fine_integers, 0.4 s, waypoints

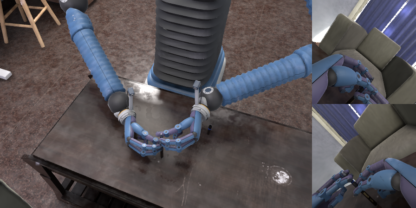R 792 114 78, 7 100 -3, 100 -7 0, 7, tips 14 30 144, 23 52 143, 6 52 142, -10 36 57. L 790 121 120, 63 -77 -9, -77 -63 -4, 15, tips 15 -27 144, 24 -57 142, 7 -57 142, -9 -31 70. Camera 1203 262 807, -59 -23 -77, -37 93 0
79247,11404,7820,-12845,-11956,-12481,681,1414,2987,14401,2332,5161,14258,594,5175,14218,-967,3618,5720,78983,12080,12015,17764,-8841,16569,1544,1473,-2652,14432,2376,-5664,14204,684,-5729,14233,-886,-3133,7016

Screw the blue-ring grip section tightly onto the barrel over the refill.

79139,11404,7831,-14080,-10875,-13843,0,1544,4335,14325,2199,4527,13988,632,4565,13914,-970,3621,5713,78935,11925,11930,20170,-5293,18788,1541,1481,-2681,14431,2374,-5602,14200,683,-5738,14240,-884,-3135,6961
